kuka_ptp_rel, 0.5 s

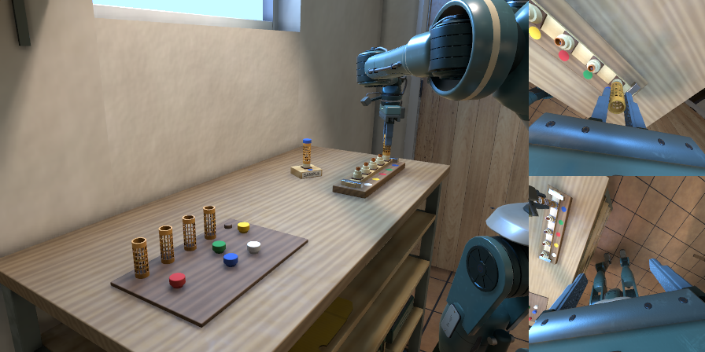R joints 115 35 -86 103 -65 103 -108, 399 -121 377, 0 0 -100, 0 -100 0, 110. L joints 81 11 -89 46 -96 84 -65, 609 113 104, 0 -1 -100, 98 -18 0, 25. Torso joints 479. Base. Camera -690 648 392, 95 -9 -29, -10 -100 0

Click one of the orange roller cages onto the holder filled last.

L: PTP_REL {A1 -0.18, A2 -0.30, A3 -0.04, A4 -0.74, A5 -0.02, A6 -0.22, A7 -0.42}
L: GRIP(39.5)
